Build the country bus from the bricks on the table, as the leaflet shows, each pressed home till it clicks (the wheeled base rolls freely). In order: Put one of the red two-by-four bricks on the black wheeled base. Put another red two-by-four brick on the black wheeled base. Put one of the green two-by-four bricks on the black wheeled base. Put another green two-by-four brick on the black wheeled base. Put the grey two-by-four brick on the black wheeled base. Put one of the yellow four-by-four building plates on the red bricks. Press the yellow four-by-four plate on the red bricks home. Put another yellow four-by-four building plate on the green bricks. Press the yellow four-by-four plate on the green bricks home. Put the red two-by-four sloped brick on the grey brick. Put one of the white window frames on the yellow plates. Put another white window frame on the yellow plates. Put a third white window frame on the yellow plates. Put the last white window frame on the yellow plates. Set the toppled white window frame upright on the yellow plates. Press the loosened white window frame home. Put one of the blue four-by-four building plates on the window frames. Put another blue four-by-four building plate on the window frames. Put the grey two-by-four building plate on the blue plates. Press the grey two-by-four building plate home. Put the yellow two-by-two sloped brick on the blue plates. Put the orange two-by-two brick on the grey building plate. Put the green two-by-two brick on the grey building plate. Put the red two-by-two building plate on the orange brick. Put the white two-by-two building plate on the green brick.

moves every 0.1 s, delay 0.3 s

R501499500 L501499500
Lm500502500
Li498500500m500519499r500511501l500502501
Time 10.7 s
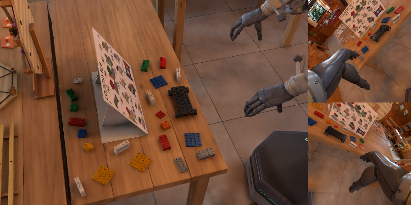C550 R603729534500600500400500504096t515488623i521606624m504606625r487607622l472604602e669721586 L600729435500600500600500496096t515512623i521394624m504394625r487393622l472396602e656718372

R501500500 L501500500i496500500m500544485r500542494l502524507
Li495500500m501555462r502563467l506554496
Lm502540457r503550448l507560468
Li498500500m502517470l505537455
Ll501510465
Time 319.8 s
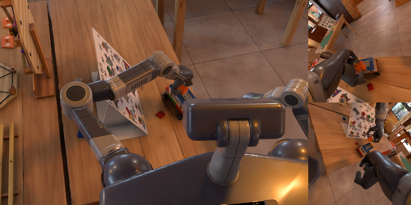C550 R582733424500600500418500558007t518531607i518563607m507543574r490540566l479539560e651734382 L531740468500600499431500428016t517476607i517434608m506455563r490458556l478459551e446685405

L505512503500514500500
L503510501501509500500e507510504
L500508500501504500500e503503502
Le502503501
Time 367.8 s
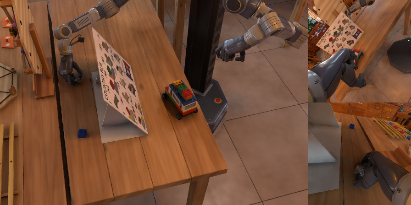C550 R412784519539591489473500404016t517524607i517566607m507544573r490540565l479539559e443744612 L580733502500600500598500482027t516482606i516424608m507457574r490460566l479461559e655724532

R500498501m500500497r500500497l500500498
R501494501m500500497r500500497l500500498
R501486501
R500477501i501485493m500500497r500501497l500501498e493491503
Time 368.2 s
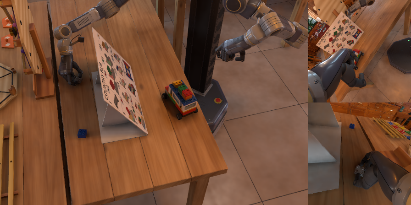C550 R412783519539591489473500404016t518524607i518566608m507544569r490540561l479540555e443744612 L580732502500600500598500482027t516482606i516424608m507457574r490460566l479461559e655724532

R500466501500501500500e491488504
R501457501500503500500m500500497l500501498e490486504
R502452501500504500500t500514493m500501498r499501499e490485503
R503449500500504500500e489482502
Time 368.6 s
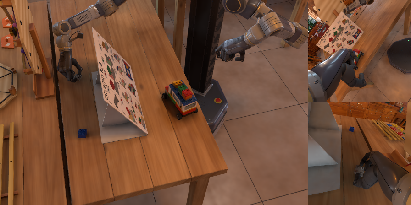C550 R412776519539591489473500404016t518524608i518566608m507544566r490541558l479540553e442742613 L580732502500600500598500482027t516482606i516424608m507457574r490460566l479461559e655724532

R504447500500505500500e488480501
R505446500500506500500m500500499r500501499l500501499e489479499
R506447499500507499500e489478497
R508447498500506499500e489475496
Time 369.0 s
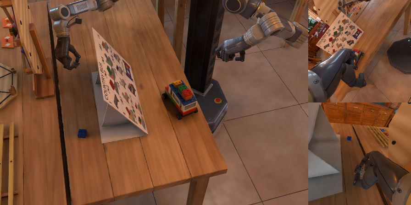C550 R413752519538592486466500406016t518524608i517566609m507545563r490542557l478541551e436733615 L580733502500600500598500482027t516482606i516424608m507457574r490460566l479461559e655724532

R510448498500506500500
R511448498500506500500
R514449497500506500500
R518450495500506500500e493470490
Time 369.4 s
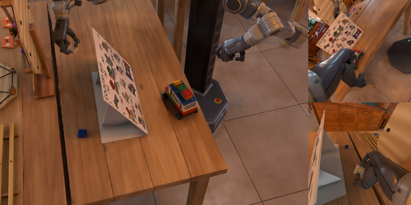C550 R416732518537591483458500409016t518524608i517566609m507545563r490542556l478542551e432726614 L580732502500600500598500482027t516482606i516424608m507457574r490460566l479461559e655724532

R524453493500506500500e494468489
R529456492500506500500
R535463490500506500500
R541471488500506500500
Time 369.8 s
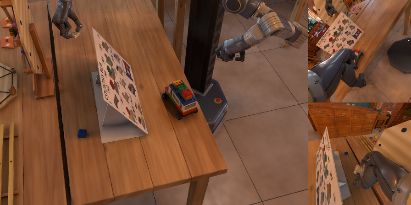C550 R424708515534592479448500415016t518525608i517566609m507545563r490542556l478542551e428710610 L580732502500600500598500482027t516482606i516424608m507457574r490460566l479461559e655724532

R546482486499507500500e502482482
R549492485499507500500t499513493r500501500
R549501485500506499500
R549507485500506499500
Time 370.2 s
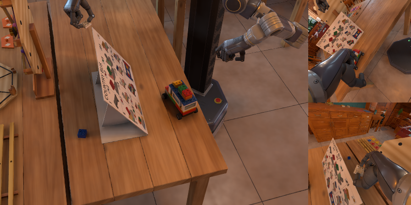C550 R439695511532592476441500419016t518525608i517566609m507545563r490542556l478542551e428702604 L580732502500600500598500482027t516482606i516424608m507457574r490460566l479461559e655724532

R549514486500506500500e508494475
R548517486500506500500e509496475
R546520487500506500500e512497472
R545522487500506500500e515499469
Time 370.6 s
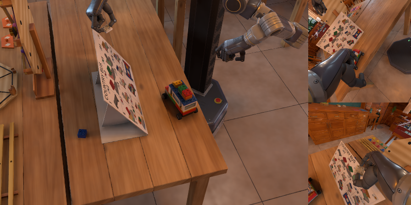C550 R463698503530592473433500426016t518525607i517566609m507545563r490543556l478542551e431697591 L580732502500600500598500482027t516482606i516424608m507457574r490460566l479461559e655724532

R545523487500507500500e518500467
R544525487500507499500e520502467
R543526487500506500500e522503468
R543527488500506500500e526503467
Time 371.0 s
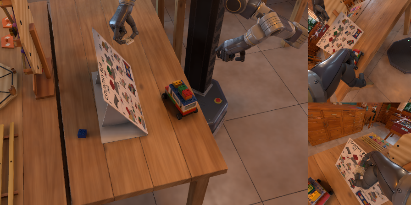C550 R483708496527592470426500433016t518525607i517566609m507545563r490543556l478542551e438696578 L580732502500600500598500482027t516482606i516424608m507457574r490460566l479461559e655724533

R543528488499506500500e528505468
R542528488499507500500
R541529488500507500500
R541529488500506500500
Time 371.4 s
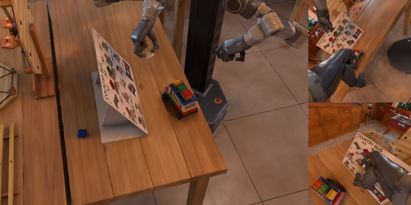C550 R499718490524592468420500439016t518525607i517566609m507545563r490543556l478542551e446697567 L580733502500600500598500482027t516482606i516424608m507457574r490460566l479461559e655724533

R540531489500506500500e537510477
R538531490500505500500e538510480
R534529491499504500500e533510485
R528527493499503499500
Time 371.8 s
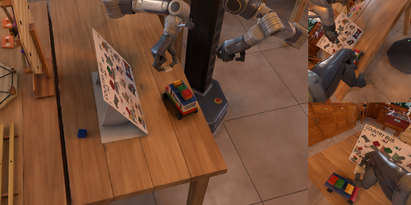C550 R519733484520592466414500449016t518525607i517566609m507545563r490543556l478542551e465702552 L580732502500600500598500482027t516482606i516424608m507457574r490460566l479461559e655724532

R518520495500502499500t498513494i503484492
R509515498500501500500
R503507500
hold
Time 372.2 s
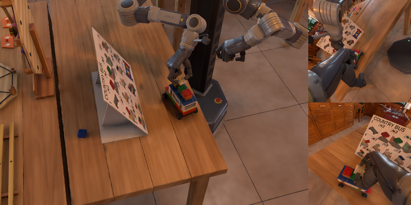C550 R531744480519591464412500453016t518525607i517566609m507545563r490543556l478542551e476705547 L580733502500600500598500482027t516482606i516424608m507457574r490460566l479461559e655724532

hold
hold
hold
R499501502498503500500
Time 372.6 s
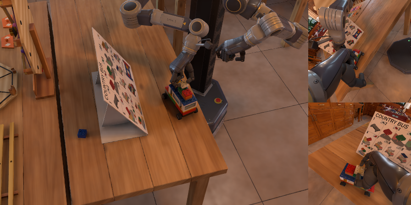C550 R533747479519591464412500453016t516525607i517566609m507545563r490543556l478542551e479708546 L580733502500600500598500482027t516482606i516424608m507457574r490460566l479461559e655724532

R499503502496506499500
R500506502
R500507501499502500500
R500505500
R500502500
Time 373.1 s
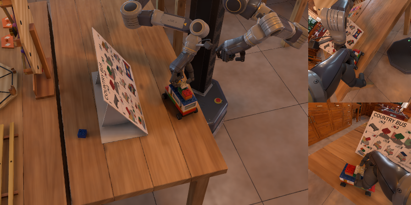C550 R532748479518590461410499457016t516525607i517566609m507545563r490543556l478542551e479709546 L580733502500600500598500482027t516482606i516424608m507457574r490460566l479461559e655724532

R501502501
R500504501
R500506502
R500509502
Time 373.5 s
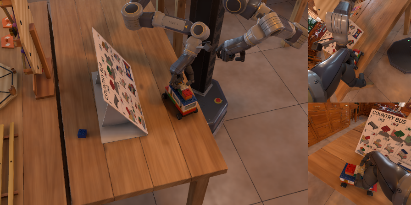C550 R532750479517590460409499459016t516525607i517566609m507545563r490543556l478542551e480710546 L580733502500600500598500482027t516482606i516424608m507457574r490460566l479461559e655724532

R500511502
R500510501500500501500
R499510501501500500500
R499509501502500498500
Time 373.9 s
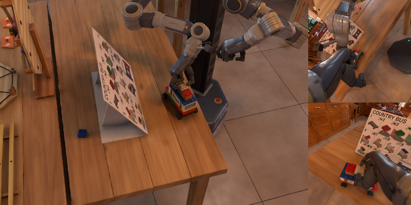C550 R533751479517590459409498459016t516525607i517567609m507545563r490543556l478542551e480711547 L580732502500600500598500482027t516482606i516424608m507457574r490460566l479461559e655724532

hold
R499507502t500512495
hold
hold
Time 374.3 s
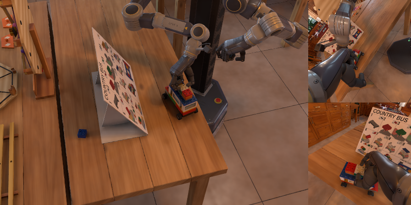C550 R533752479518590459409499459016t516525606i517567608m507545563r490543556l478542551e480712547 L580733502500600500598500482027t516482606i516424608m507457574r490460566l479461559e655724532

hold
hold
hold
hold
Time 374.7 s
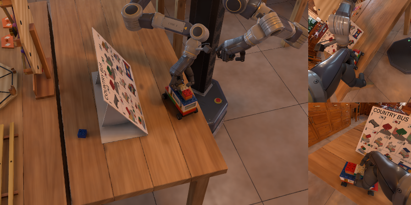C550 R533752479518590460409500459016t517525606i517567608m507545563r490543556l478542551e480712547 L580733502500600500598500482027t516482606i516424608m507457574r490460566l479461559e655724532

hold
hold
hold
hold
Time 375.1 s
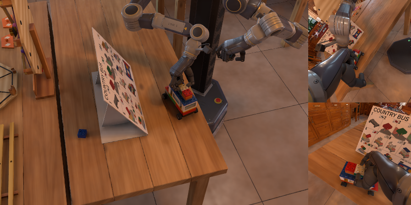C550 R533753479518590460409500459016t517525606i517567608m507545563r490543556l478542551e480712547 L580732502500600500598500482027t516482606i516424608m507457574r490460566l479461559e655724532

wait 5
R499500502t500509497i502488495e499497500
R499497502t500503499i501495499e500495499
R500497501t500499500i500501500
Rt500497500i500502500
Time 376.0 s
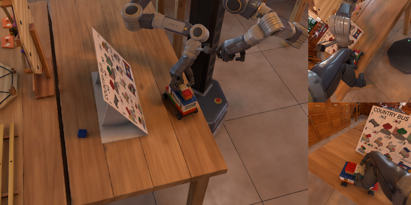C550 R533753479518590460409500459015t517525606i517566608m507545563r490543556l478542551e480712547 L580732502500600500598500482027t516482606i516424608m507457574r490460566l479461559e655724532

Rt499496499i499503499
R499498501t499495500i499503499
R500496501t498490504i498512502m500499505r500498503l500498504
R500493501t498489509i498513507m500498507r500497504l500499503
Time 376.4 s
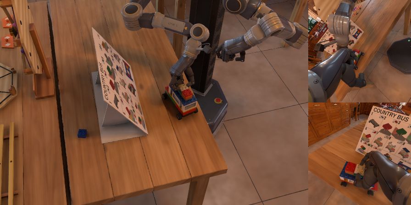C550 R533752479518590460409500459018t517524607i517568609m507545563r490543556l478542551e480711547 L580733502500600500598500482027t516482606i516424608m507457574r490460566l479461559e655724532

R500487501t499491508i499510507m500499509r500498507l501498506
R499479501501499500500i500505505l501499503
R495471496506497503500m499501504r500499503l500500503
R489465491511496505500r500500502l500500502e506471495
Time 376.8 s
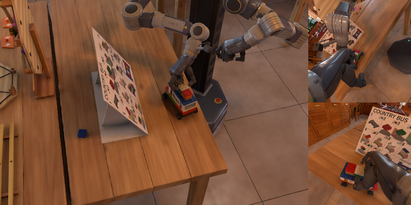C550 R533751479518590460409500459033t515514611i515579612m507543567r490541559l478540553e480710547 L580733502500600500598500482027t516482606i516424608m507457574r490460566l479461559e655724532

R484462485513495507500r500500502
R480461481514494508500m500500501r500500502
R480466481514494508500l501500501
R483472484513494508500r500500501
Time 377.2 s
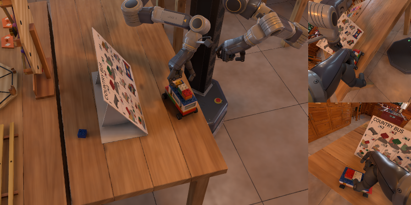C550 R529737476515595471411500455040t515509616i515584617m506544573r490540564l478540558e482699545 L580732502500600500598500482027t516482606i516424608m507457574r490460566l479461559e655724532

R488479488512494508500
R492486492510495507500
R496493497505497504500
hold
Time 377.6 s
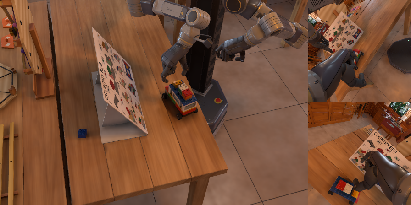C550 R521724469505600493415500447040t515509616i515584617m506544574r490540566l479540559e490688543 L580733502500600500598500482027t516482606i516424608m507457574r490460566l479461559e655724532

hold
hold
hold
hold
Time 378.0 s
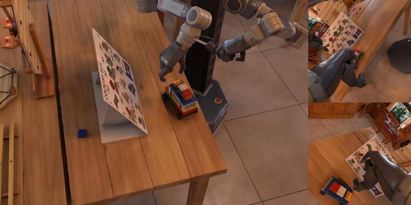C550 R520721467500600501417500444040t515509616i515584617m506544574r490540566l479540559e494687543 L580733502500600500598500482027t516482606i516424608m507457574r490460566l479461559e655724532

hold
hold
R499499502
hold
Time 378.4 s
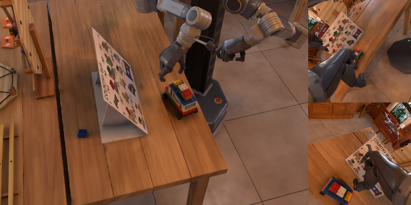C550 R520721467500600500417500444040t515509616i515584617m506544574r490540566l479540559e494687543 L580733502500600500598500482027t516482606i516424608m507457574r490460566l479461559e655724532

hold
hold
hold
hold
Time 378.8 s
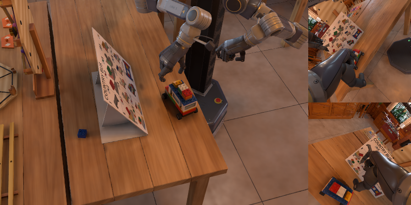C550 R519721467500600500417500444040t515509616i515584617m506544574r490540566l479540559e493687543 L580733502500600500598500482027t516482606i516424608m507457574r490460566l479461559e655724532

done
